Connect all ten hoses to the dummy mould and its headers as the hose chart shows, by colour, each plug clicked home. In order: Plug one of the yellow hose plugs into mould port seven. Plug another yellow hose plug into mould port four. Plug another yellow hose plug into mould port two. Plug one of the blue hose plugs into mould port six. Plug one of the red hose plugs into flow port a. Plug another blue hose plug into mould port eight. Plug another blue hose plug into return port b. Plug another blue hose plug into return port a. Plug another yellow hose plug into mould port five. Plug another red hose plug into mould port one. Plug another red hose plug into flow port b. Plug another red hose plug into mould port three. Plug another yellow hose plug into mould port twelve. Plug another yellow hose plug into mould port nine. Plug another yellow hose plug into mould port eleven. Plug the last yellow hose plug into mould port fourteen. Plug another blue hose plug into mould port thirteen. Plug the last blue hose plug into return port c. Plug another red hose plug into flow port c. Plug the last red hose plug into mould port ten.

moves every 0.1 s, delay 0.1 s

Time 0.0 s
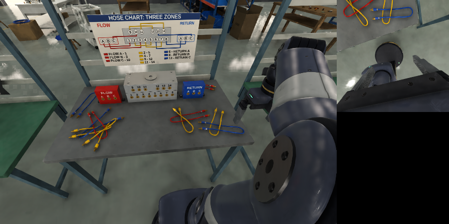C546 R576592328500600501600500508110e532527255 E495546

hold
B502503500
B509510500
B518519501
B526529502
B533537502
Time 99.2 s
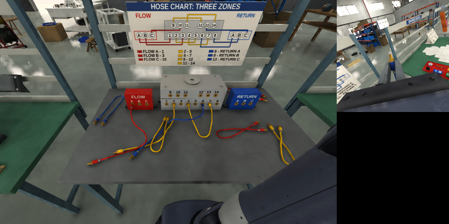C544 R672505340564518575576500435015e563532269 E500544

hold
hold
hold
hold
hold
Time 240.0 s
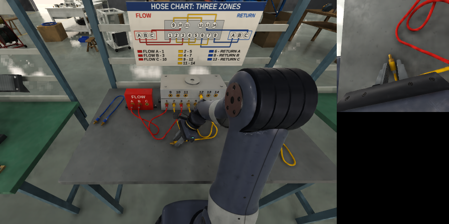C544 R510645347452587491482500598016e539534293 E500544

hold
hold
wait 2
R500486500
R500471501500502500500
R499456506501507500500
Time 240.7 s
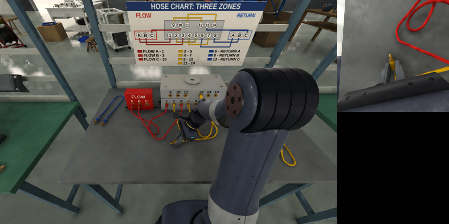C544 R510641347452587491482500598014e539532288 E500544

R498446511500513500500
R496443518500521500500
R495448524500528500500
R494463528500532500500
R495477531500534500500
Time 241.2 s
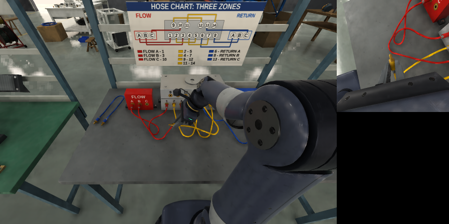C544 R508614357452587509518500598014e539529273 E500544

R495489532501535500500
R496496530501536500500
R497499529501536500500
R498499529501535500500
R498499530501536500500
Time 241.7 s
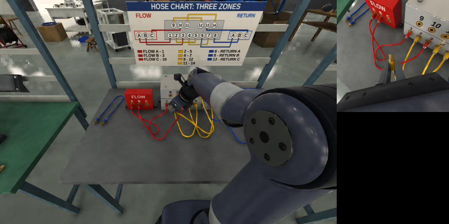C544 R506610373467587536574500567014e537529273 E500544

R498499529500536500500
R499498528500535500500
R499499528501532499500
R499508528501525499500
R500518528501517500500
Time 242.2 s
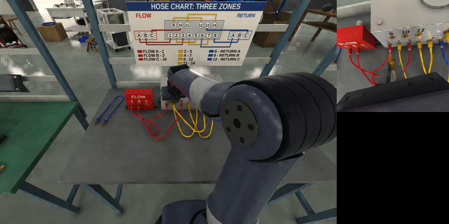C544 R504610389495587549599499511014e531532285 E500544

R501520522500509501500
R501516515
R501509507
hold
hold
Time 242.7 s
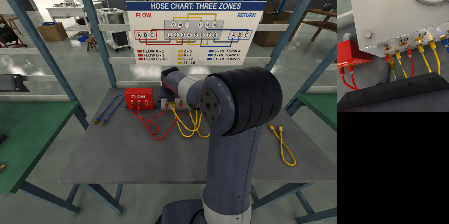C544 R505618398500587549600500500014e529535293 E500544

hold
R500499499500501500500
hold
hold
hold
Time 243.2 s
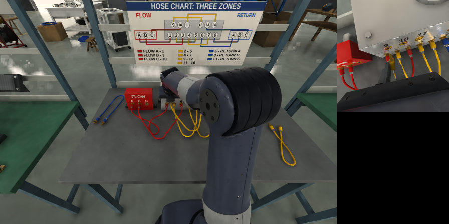C544 R504618397500587549600500499014e528535293 E500544

R501499505
R501499510501499500500
R501500511
R501499509
R500499508
R500499507
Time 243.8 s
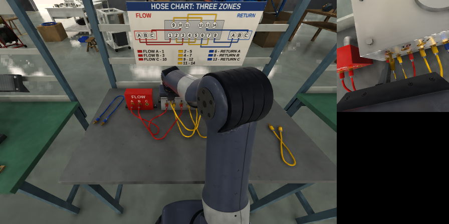C544 R504618402500587550600500500014e528537297 E500544

R501499505
hold
hold
hold
hold
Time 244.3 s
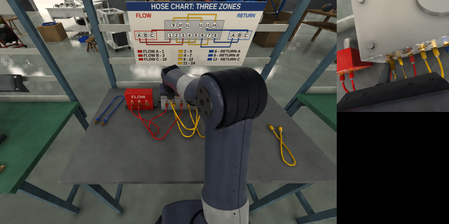C544 R504618404500587549600500500014e527537299 E500544

R501499505
R501499509
R501499511
R501499513
R500499512
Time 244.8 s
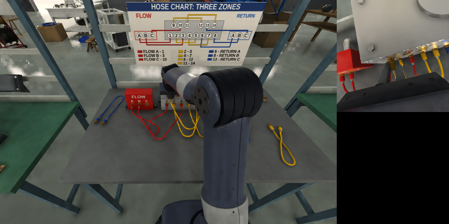C544 R504618406500588548600500500014e527539301 E500544

hold
R501499504
R501499499
R501499497
R501499496
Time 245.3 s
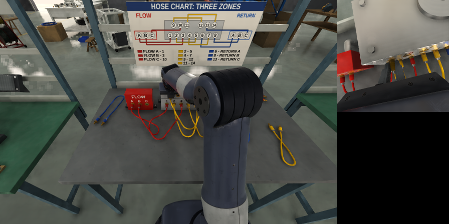C544 R504618406500587550600500500014e527538300 E500544

hold
hold
R501499499500500500500
hold
hold
hold
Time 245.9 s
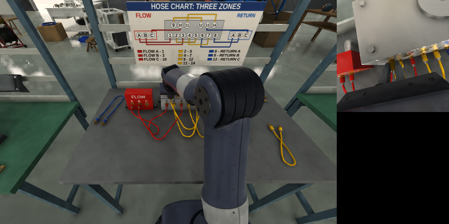C544 R504618406500586550600500500014e527538300 E500544

R501499498500500500511
hold
hold
hold
R501495498
R503484493500501500500
